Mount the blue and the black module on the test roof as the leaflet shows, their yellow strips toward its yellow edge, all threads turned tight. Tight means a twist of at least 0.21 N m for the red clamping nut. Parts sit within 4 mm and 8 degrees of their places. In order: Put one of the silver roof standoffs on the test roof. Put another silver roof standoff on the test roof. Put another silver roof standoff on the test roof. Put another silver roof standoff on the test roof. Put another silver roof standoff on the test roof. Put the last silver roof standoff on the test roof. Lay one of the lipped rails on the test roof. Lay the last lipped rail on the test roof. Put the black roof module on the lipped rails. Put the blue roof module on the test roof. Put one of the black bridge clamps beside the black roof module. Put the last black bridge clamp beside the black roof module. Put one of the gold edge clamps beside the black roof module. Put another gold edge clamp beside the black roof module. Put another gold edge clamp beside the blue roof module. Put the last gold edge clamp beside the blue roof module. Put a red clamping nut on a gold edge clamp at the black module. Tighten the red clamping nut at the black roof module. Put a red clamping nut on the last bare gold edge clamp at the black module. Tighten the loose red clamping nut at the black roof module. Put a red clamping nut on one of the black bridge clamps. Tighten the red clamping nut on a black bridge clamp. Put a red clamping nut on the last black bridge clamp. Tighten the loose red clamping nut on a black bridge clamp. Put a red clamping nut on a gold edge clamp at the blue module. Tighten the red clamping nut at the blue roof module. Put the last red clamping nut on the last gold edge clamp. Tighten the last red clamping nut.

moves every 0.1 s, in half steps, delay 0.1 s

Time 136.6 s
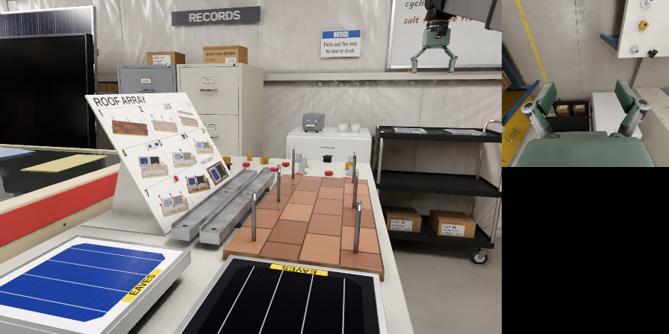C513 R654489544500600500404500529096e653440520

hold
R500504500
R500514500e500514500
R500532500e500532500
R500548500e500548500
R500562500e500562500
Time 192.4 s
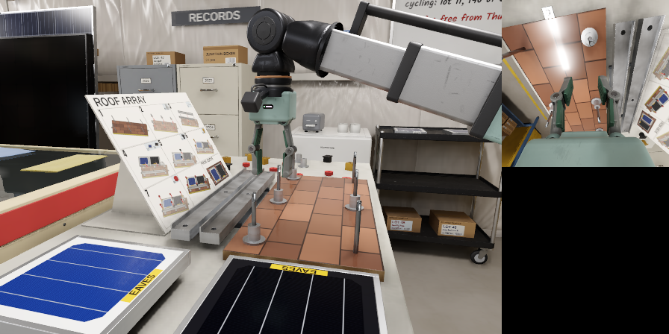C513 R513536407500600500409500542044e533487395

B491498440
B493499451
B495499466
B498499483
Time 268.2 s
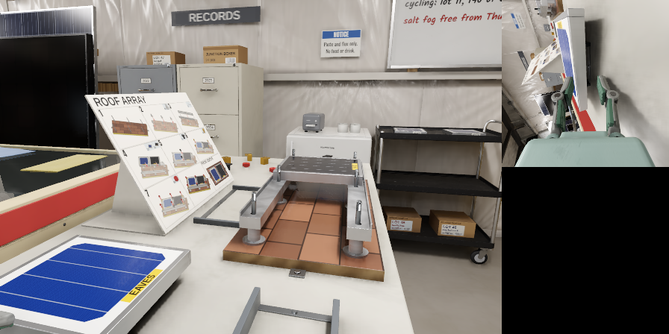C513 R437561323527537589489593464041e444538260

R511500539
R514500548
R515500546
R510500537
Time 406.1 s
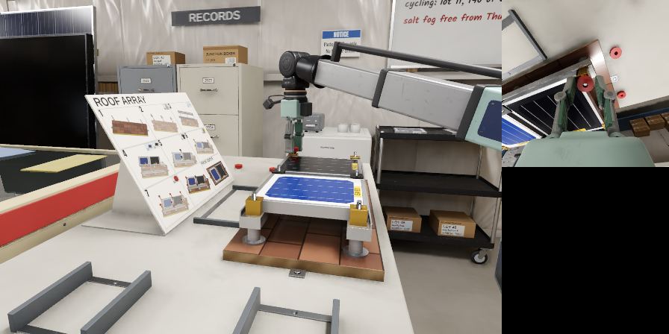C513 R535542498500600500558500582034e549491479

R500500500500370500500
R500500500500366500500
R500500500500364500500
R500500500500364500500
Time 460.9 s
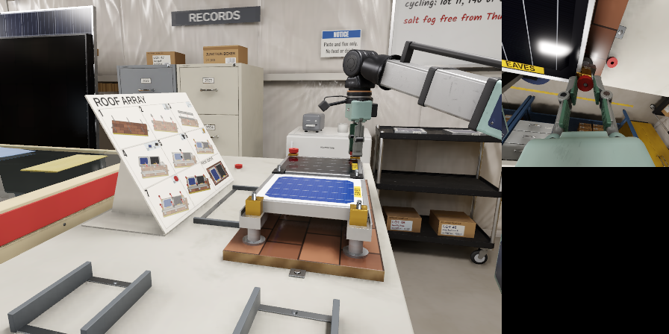C513 R575543486500600500505500600026e586492464

hold
hold
R500500500500500500517
hold
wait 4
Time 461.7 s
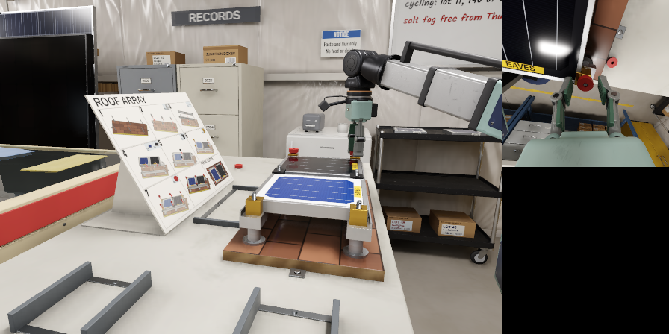C513 R575543486500600500505500600043e586492464

R498490504
R495470511
R484462532
R467468564
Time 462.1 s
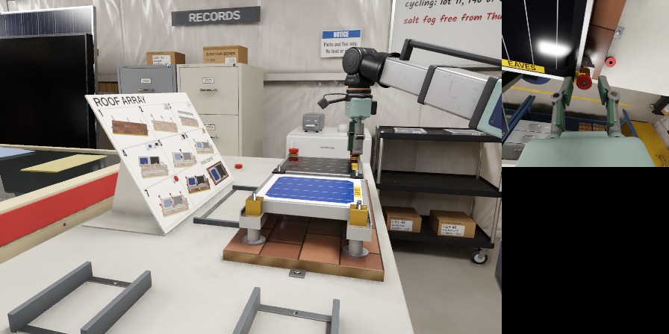C513 R575540487500600500505500600043e586491465

R451482594
R440492616
R436498624
R434500628
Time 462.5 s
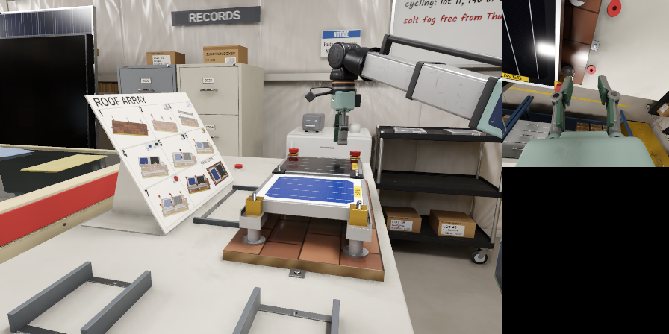C513 R567537502500600500505500600043e579487478

R434502628
R434506628
R435514626
R436526624
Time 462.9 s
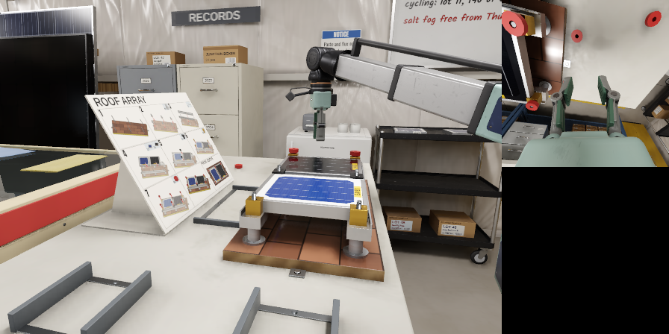C513 R556537523500600500505500600043e568486499

R438540621
R440556617
R442566612
R445574607
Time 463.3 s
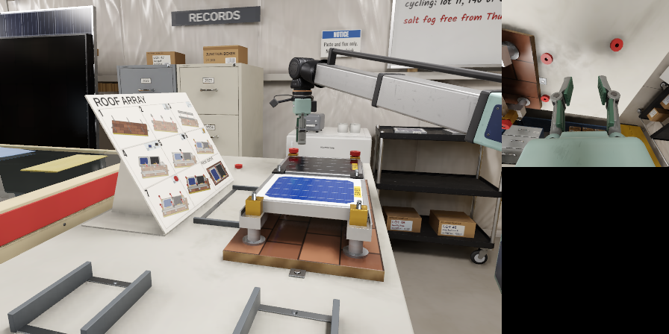C513 R546544543500600500505500600043e558491519

R453568591
R465554568
R478534543
R488518523
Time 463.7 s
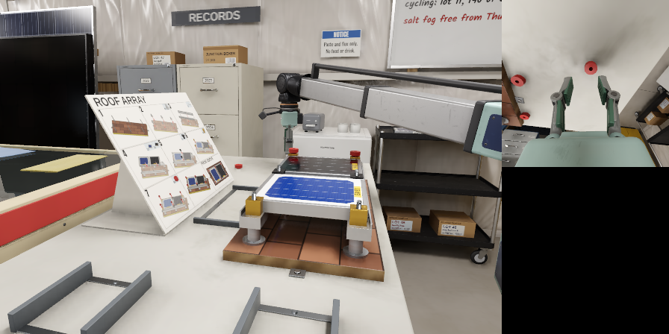C513 R538555558500600500505500600043e550500535

hold
hold
hold
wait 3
R500510500
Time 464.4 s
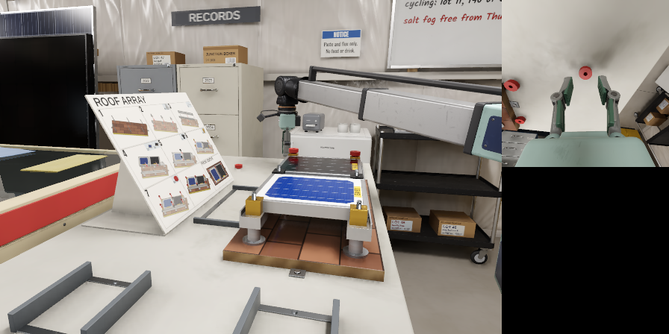C513 R537556560500600500505500600043e549503537

R500522500
R500540500
R500550500
R500546500
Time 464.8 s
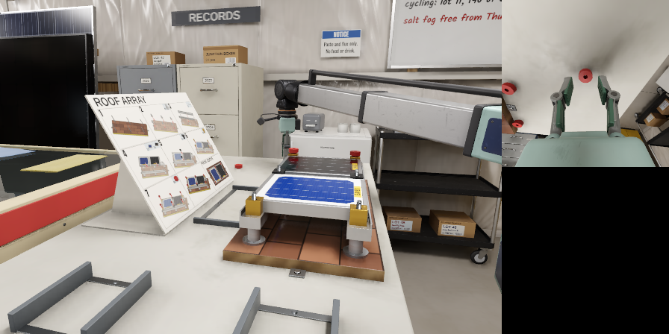C513 R537560560500600500505500600043e549505537

R500536500
R500522500
hold
hold
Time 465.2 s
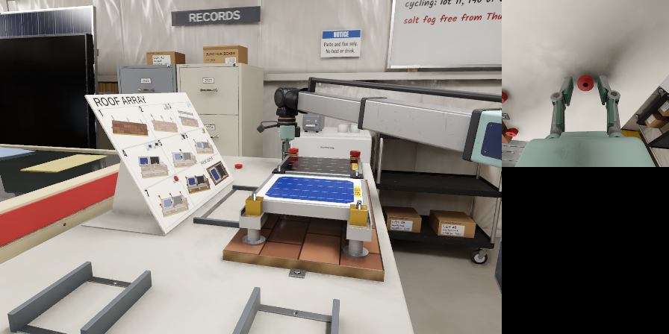C513 R537566560500600500505500600043e549511537

R500500500500500500472
hold
hold
hold
hold
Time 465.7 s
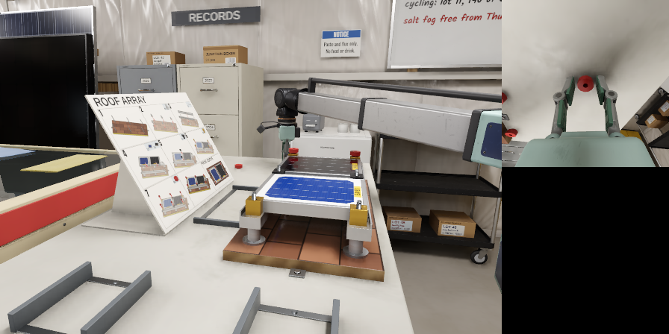C513 R537566560500600500505500600028e549512537

hold
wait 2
R500478500
R501454498500498500500
R498426490500486500500
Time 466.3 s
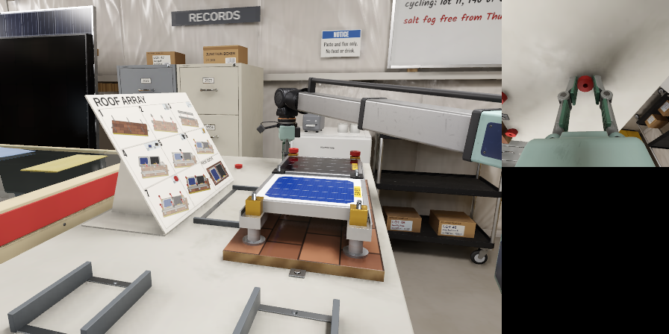C513 R537566560500600500505500600026e549511537

R498412479500470500500
R492416455500440500500
R490426432500410500500
R488438415500388500500
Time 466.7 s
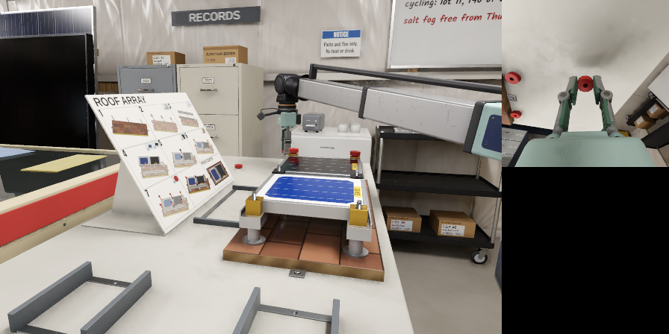C513 R537553557500600500489500599026e548499535

R488442406500376500500
R487448403498372499500
R487454403498370499500
R485462402498370499500
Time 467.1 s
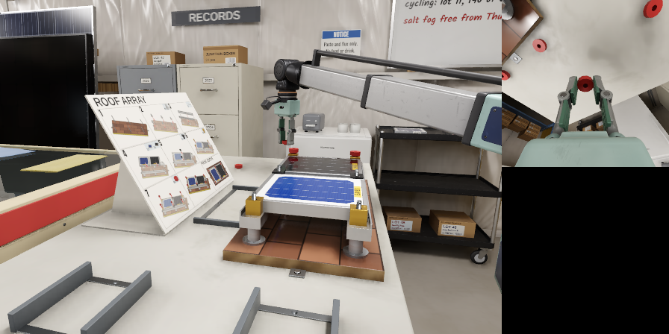C513 R535543542500600500430500571026e547491520

R487472403500370500500
R487480403500370500500
R487490403500370500500
R487498403500370500500
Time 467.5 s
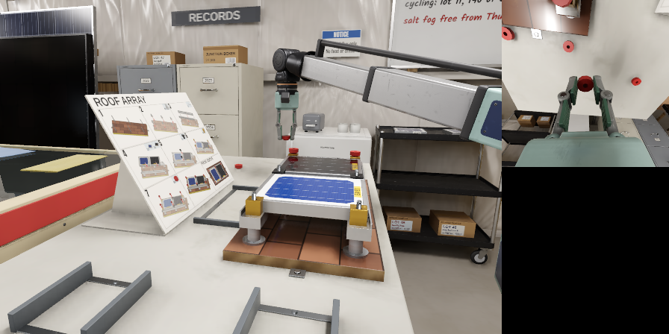C513 R533537526500600500400500505026e545486505

R487500403500370500500
R487500403498370499500
R487500403498370499500
R487500403498368499500
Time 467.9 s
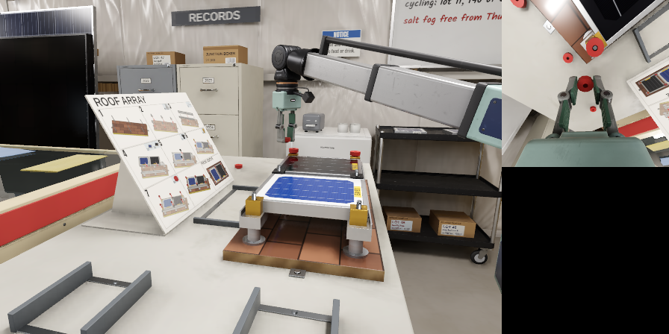C513 R530537510500600501423500436026e544486489

R487500403500368500500
R487500403499370502500
R487502403499370502500
R487502403498370499500
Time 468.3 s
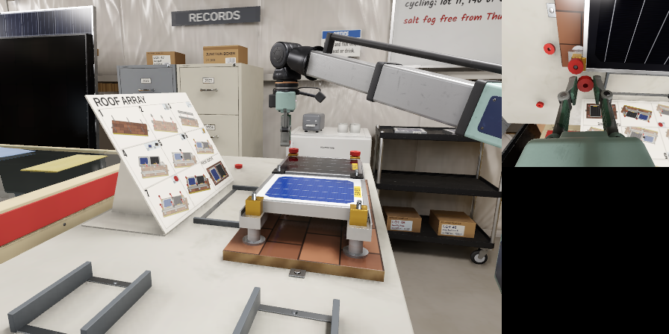C513 R528537494500600500488500401026e543486474

R485502402500370500500
R485500402500370500500
R487500403500370500500
R487500403500370500500
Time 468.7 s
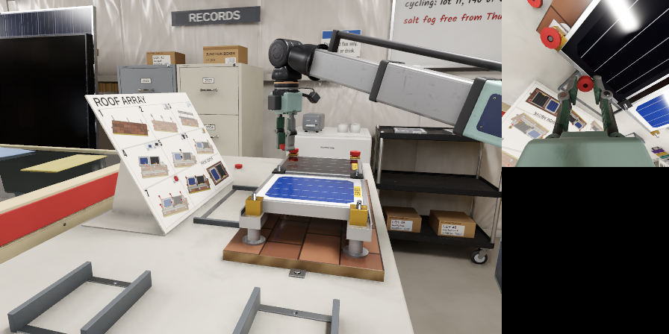C513 R526537477500600500558500419026e542487459

R487500403500370500500
R487500403497370501500
R487502403498370499500
R488502406498372499500
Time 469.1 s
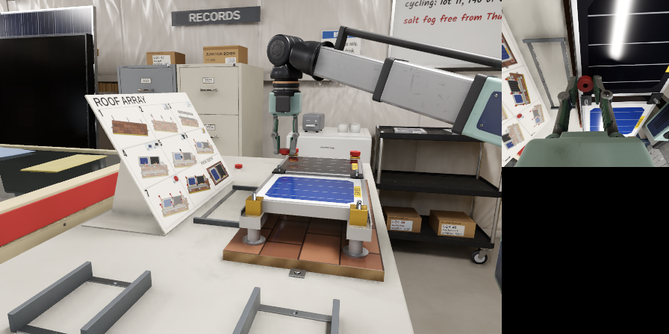C513 R524537461500600500598500480026e541487444

R488502410500378500500
R490500427499402502500
R493500449499430502500
R495500470499458502500
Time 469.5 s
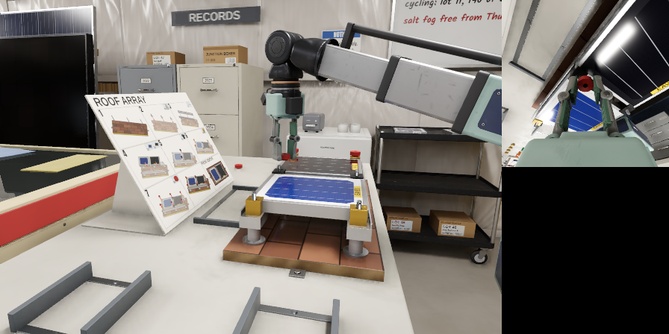C513 R522537446500600500588500547026e540488431

R497500485500478500500
R499500493
R501500498500496500500
hold
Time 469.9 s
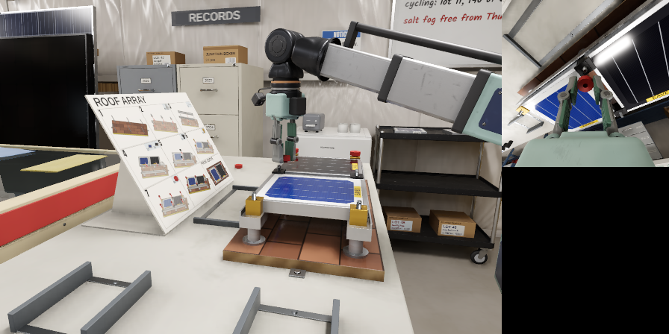C513 R521537442500600500578500563026e540488428

R500500500
hold
hold
R495502506
R489502512
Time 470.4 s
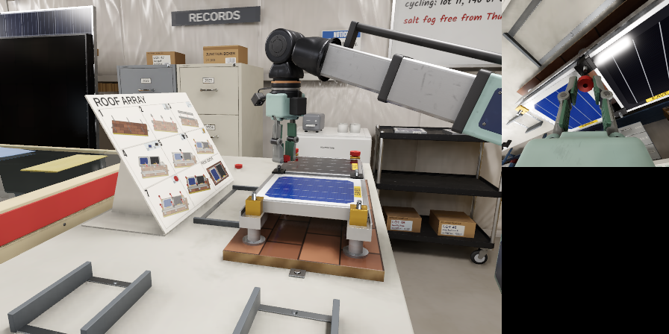C513 R521538442500600500577500564026e540488428

R486502518
R486504518
R491506513
R495508506
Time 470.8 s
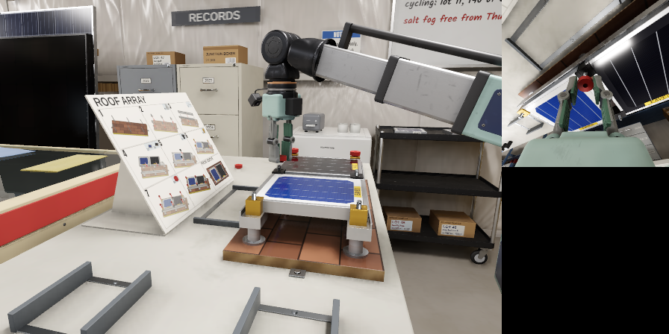C513 R519538445500600500577500563026e538488430

R499508502
R500508500
R500510500
R500510500
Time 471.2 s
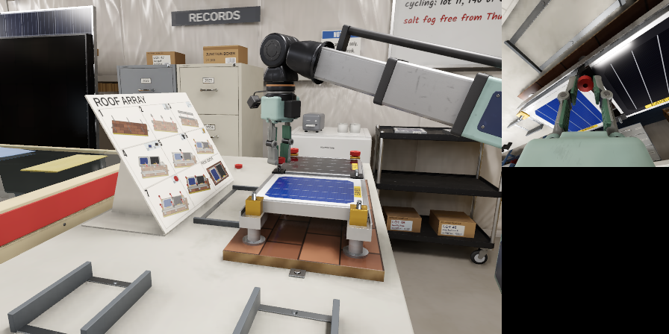C513 R518539446500600500577500563026e537489431

R500512500
R500512500
R500512500
R500510500
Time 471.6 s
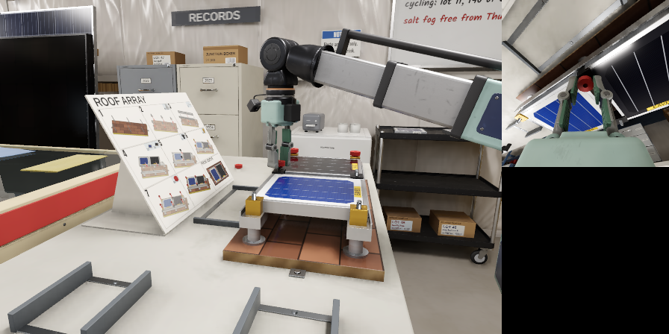C513 R518541446500600500577500563026e537491431

hold
hold
R500502500
hold
R500502500500524500500
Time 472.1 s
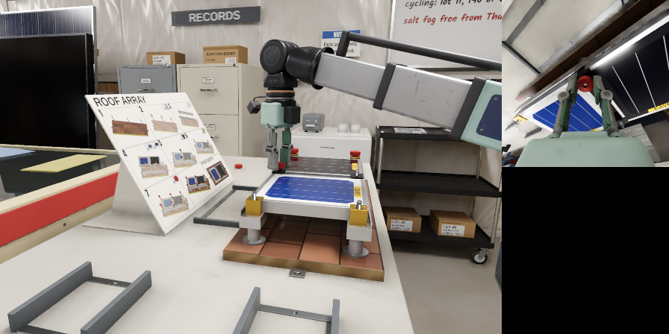C513 R518542446500600500577500563026e537492430

R500502500500564500500
R500502500500602500500
R500502500500626500500
R500502500500634500500
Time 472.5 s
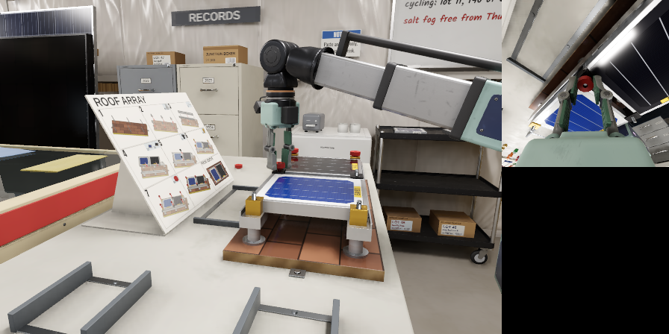C513 R518542446500600500592500540026e537492430

R500502500500636500500
R500502500500636500500
R500502500500636500500
R500502500500638500500
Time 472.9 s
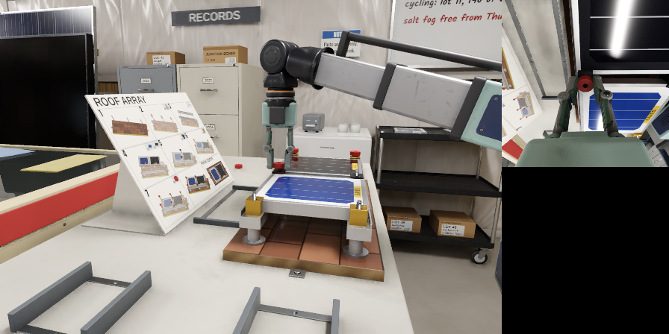C513 R518542446500600500594500465026e537492430

R500502500500638500500
R500502500500638500500
R500502500500636500500
R500502500500636500500
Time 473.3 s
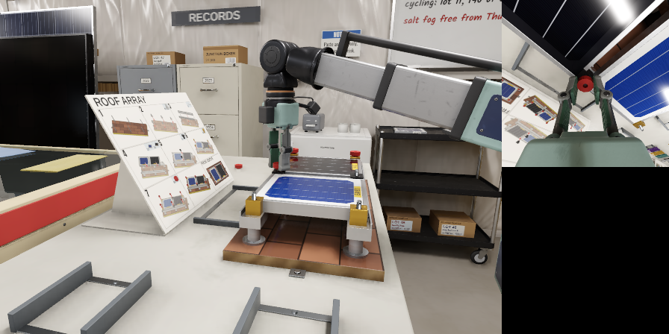C513 R518542446500600500541500409026e537492430

R500502500500636500500
R500502500500636500500
R500502500500636500500
R500500500500638500500
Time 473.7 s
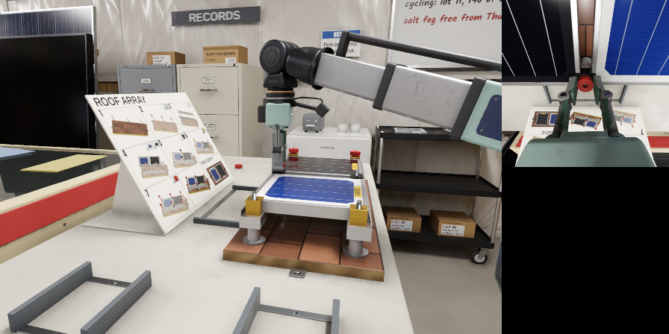C513 R518542446500600500465500406026e537492430

R500500500500638500500
R500500500500638500500
R500500500500636500500
R500500500500636500500
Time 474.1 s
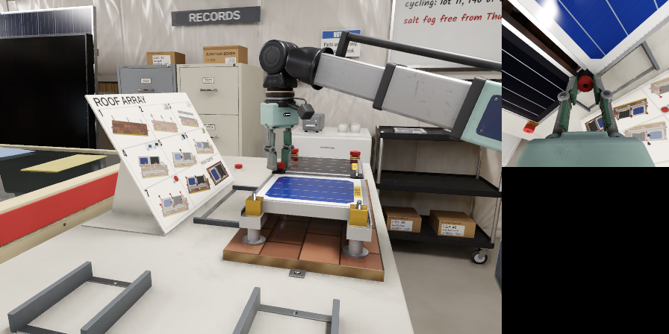C513 R518542446500600500409500458026e537492430

R500500500500636500500
R500500500500636500500
R500500500500636500500
R500500500500636500500
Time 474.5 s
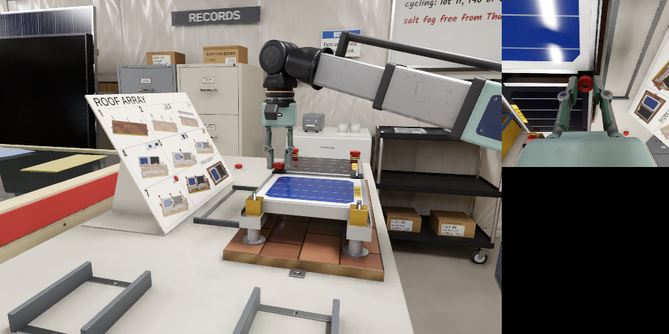C513 R518542446500600500406500534026e537492430

R500500500500638500500
R500500500500638500500
R500500500500638500500
R500500500500636500500
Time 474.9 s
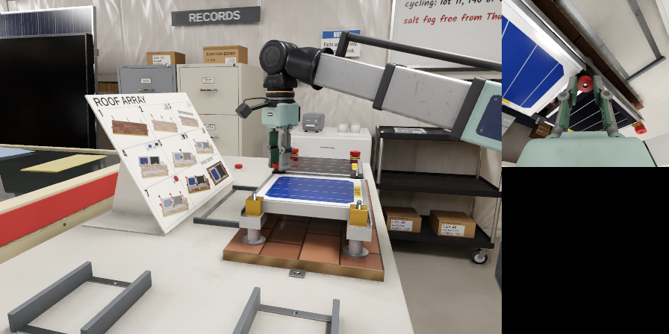C513 R518543446500600500457500591026e537492431

R500500500500636500500
R500500500500614500510
R500500500500572500507
hold
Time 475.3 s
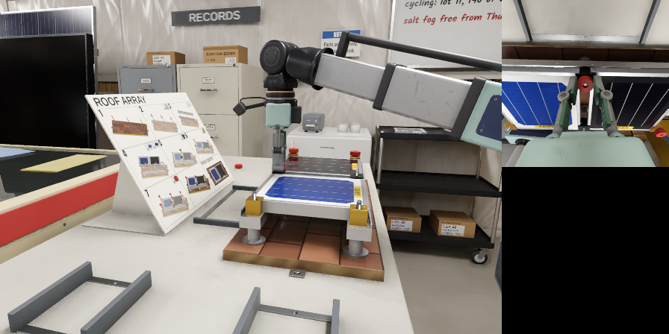C513 R518543446500600500531500595026e537492431

hold
R500500500500480500500
R500500500500436500500
R500500500500398500500
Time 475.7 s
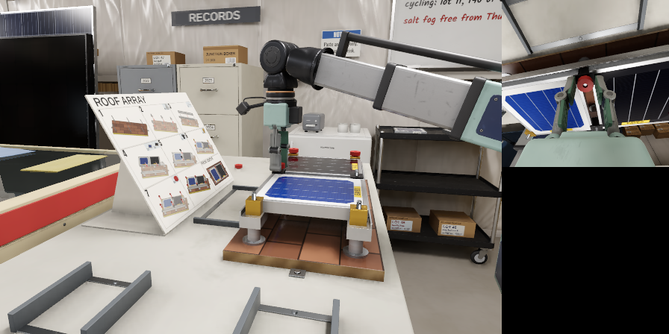C513 R518543446500600500542500591033e537492431

R500500500500374500500
R500500500500366500500
R500500500500364500500
R500500500500364500500
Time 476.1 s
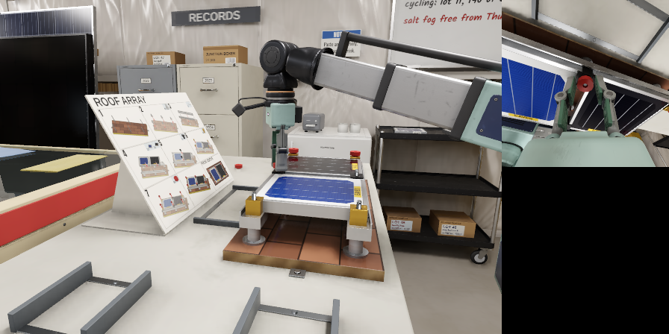C513 R518543446500600500480500598033e537492431

R500500500500364500500
R500500500500364500500
R500500500500364500500
R500500500500364500500
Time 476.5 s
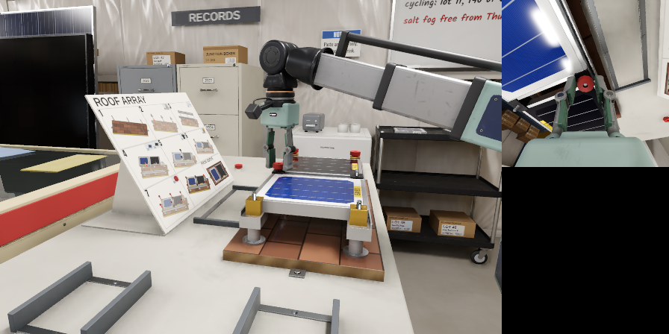C513 R518543446500600500417500556033e537492431

R500500500500362500500
R500500500500362500500
R500500500500362500500
R500500500500364500500
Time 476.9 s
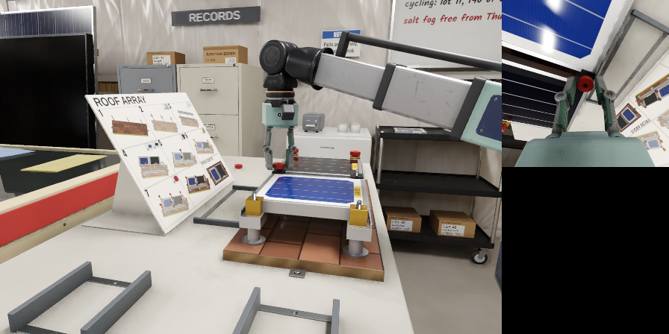C513 R518543446500600500402500481033e537492430

R500500500500364500500
R500500500500364500500
R500500500500364500500
R500500500500364500500
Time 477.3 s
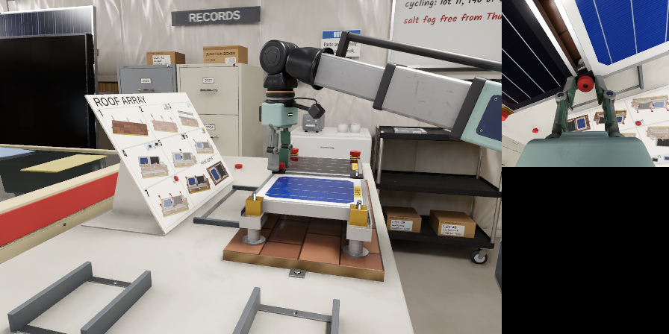C513 R518543446500600500444500417033e537492430

R500500500500364500500
R500500500500364500500
R500500500500364500500
R500500500500362500500
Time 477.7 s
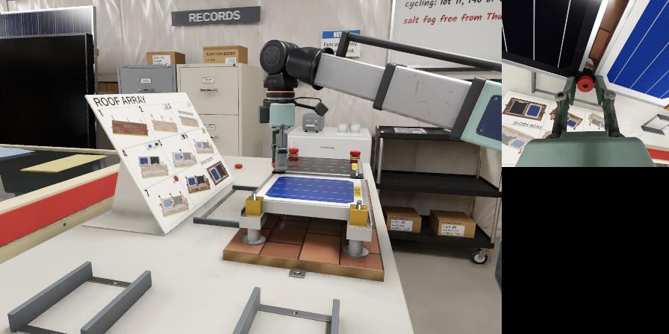C513 R518543446500600500518500402033e537492430

R500500500500362500500
R500500500500364500500
R500500500500364500500
R500500500500364500500
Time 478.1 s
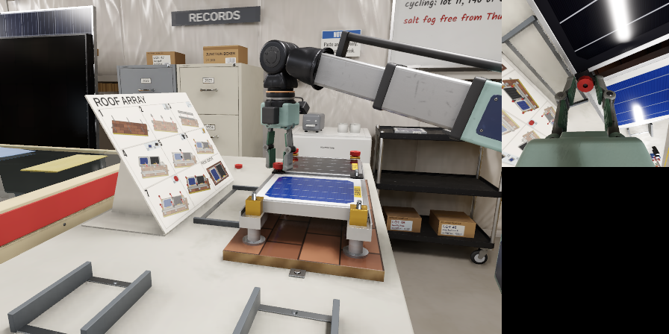C513 R518543446500600500582500443033e537492430

R500500500500364500500
R500500500500364500500
R500500500500362500500
R500500500500386500500
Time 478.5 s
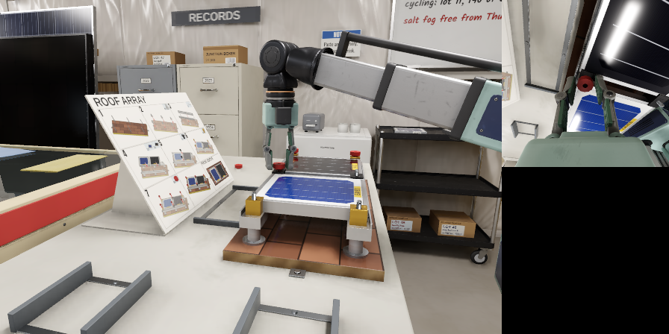C513 R518542446500600500599500517033e537492431

R500500500500428500500
hold
hold
R500500500500498500487
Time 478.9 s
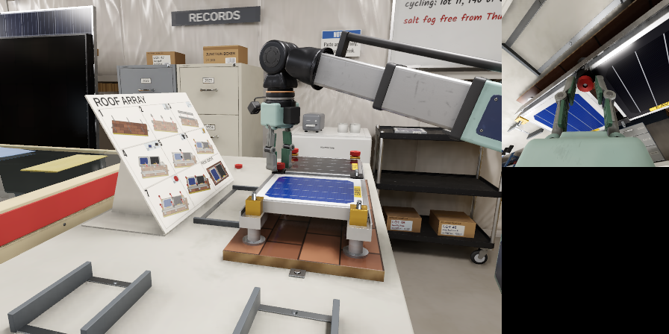C513 R518543446500600500578500563033e537492430

hold
hold
hold
hold
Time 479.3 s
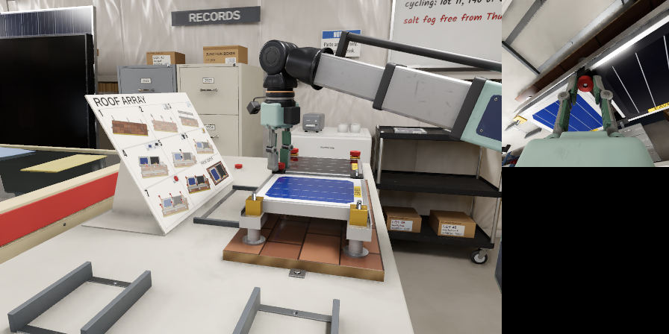C513 R518542446500600500577500563026e537492430

R500500500500500500492
hold
hold
R500500500500544500500
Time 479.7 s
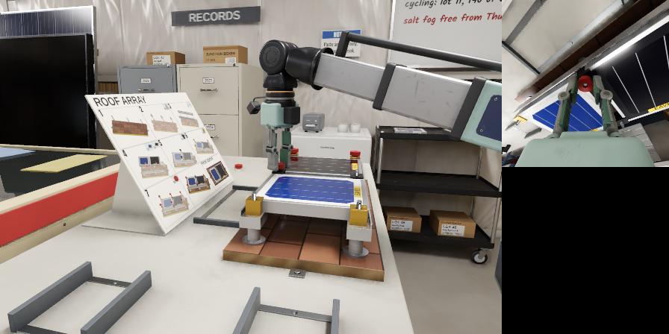C513 R518542446500600500577500563026e537492430

R500500500500586500500
R500500500500620500500
R500500500500632500500
R500500500500636500500
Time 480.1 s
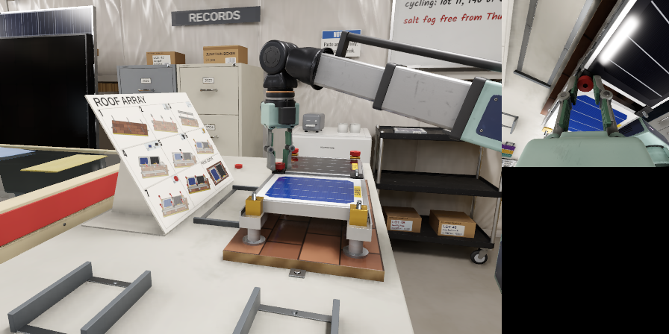C513 R518543446500600500598500522026e537492430

R500500500500636500500
R500500500500636500500
R500500500500636500500
R500500500500636500500
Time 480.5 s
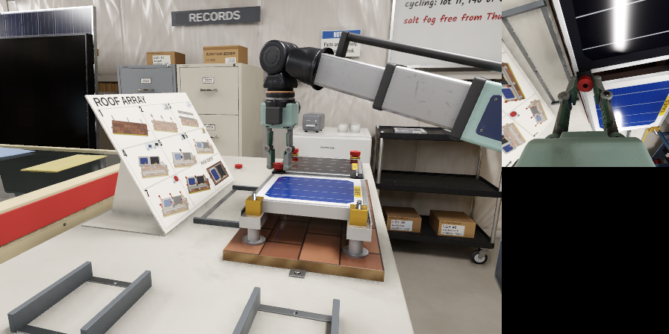C513 R518543446500600500585500447026e537492431

R500500500500636500500
R500500500500638500500
R500500500500638500500
R500500500500638500500
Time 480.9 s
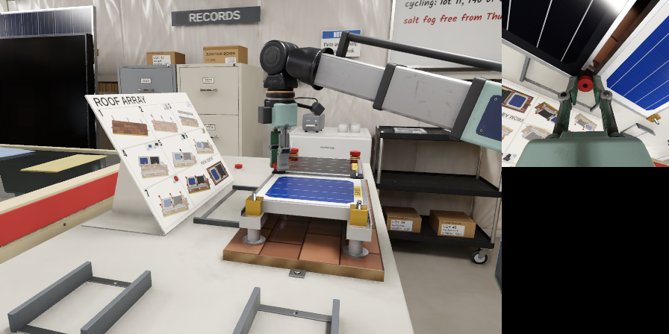C513 R518543446500600500523500403026e537492430

R500500500500636500500
R500500500500636500500
R500500500500636500500
R500500500500636500500
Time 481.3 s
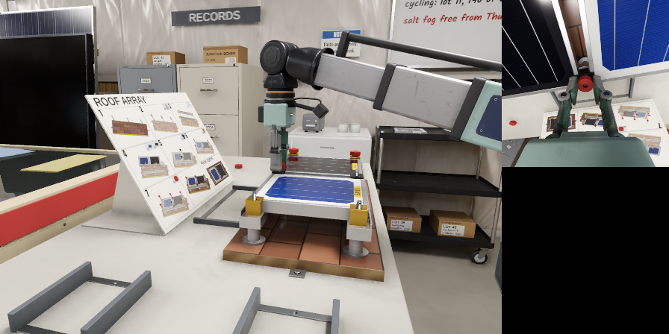C513 R518543446500600500448500415026e537492430

R500500500500638500500
R500498500500638500500
R500498500500638500500
R500498500500636500500
